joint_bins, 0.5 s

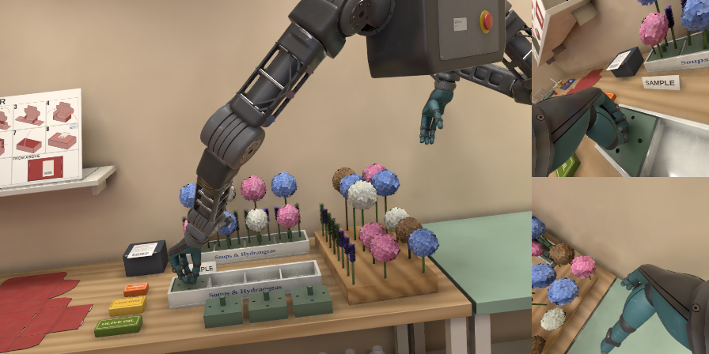R joints -37 20 39 136 49 -96 31, 249 -395 340, -25 49 -84, 77 -43 -48, 96, tips 15 -12 123, 21 106 124, 4 106 125, -13 107 122. L joints 30 39 -69 60 4 -28 79, 556 354 60, 6 0 -100, -98 -21 -6, 4, tips 15 -33 124, 24 -52 125, 6 -52 124, -10 -43 56. Torso joints 763. Base. Camera -635 1067 617, 74 -64 -21, -67 -74 -11

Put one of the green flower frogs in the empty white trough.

128 128 128 128 128 128 128 255 128 128 128 128 128 128 128 128 128 128 128 128 127 125 129 123 126 130 129 17 126 142 132 130 119 131 128 122 130 128 128 128 128 128 128 128
